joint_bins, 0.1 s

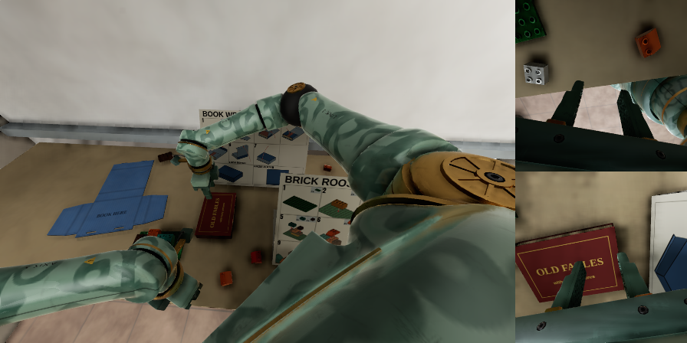R joints 91 30 -107 87 -119 82 -14, 515 -160 83, 0 0 -100, 75 -66 0, 42. L joints 94 14 -117 123 94 -82 70, 295 39 85, 0 0 -100, -92 -39 0, 45. Torso joints 320. Base. Head -41 49. Camera 132 -52 593, 50 -44 -75, -66 -75 0

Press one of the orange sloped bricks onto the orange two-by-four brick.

128 128 128 128 128 128 128 98 126 117 130 121 131 126 111 105 128 128 128 128 128 128
